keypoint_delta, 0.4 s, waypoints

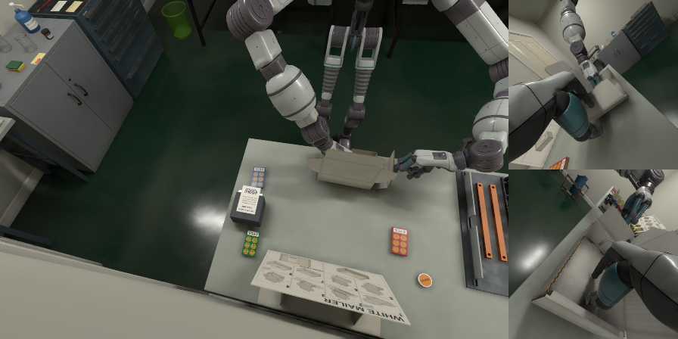R 233 1070 540, -6 97 -23, 96 0 -27, 20, tips 20 29 153, 22 86 154, 9 54 91. L 468 1002 481, -43 90 -8, 88 40 -24, 27, tips 21 -25 153, 22 -91 155, 8 -54 93. Base. Camera 1094, -10 88 47, 99 12 0

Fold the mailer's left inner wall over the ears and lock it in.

R499515500495500505503501502t502498501i500504501m500500500 L438492516496499501504502499t500500500i500501499m500499500 B500500500
